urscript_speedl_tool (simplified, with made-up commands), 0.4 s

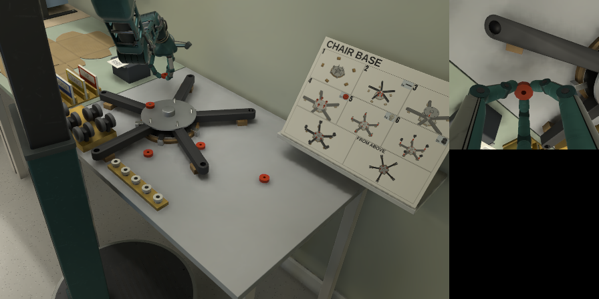R -200 780 1459, 0 100 1, -41 1 -91, 25, tips 0 -21 152, 18 10 152, -18 10 152. Base. Camera 1640, 2 61 79, 100 -4 0

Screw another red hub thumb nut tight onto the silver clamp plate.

speedl(in_tool([0.118, 0.124, -0.098, 0.02, 0.00, 0.33]), a=5)
rq_move(238)
set_thumb([0.000, 0.000, 0.000])
set_index([0.004, 0.000, 0.001])
set_middle([0.000, 0.000, 0.000])
set_base([0.000, 0.000, 0.000])
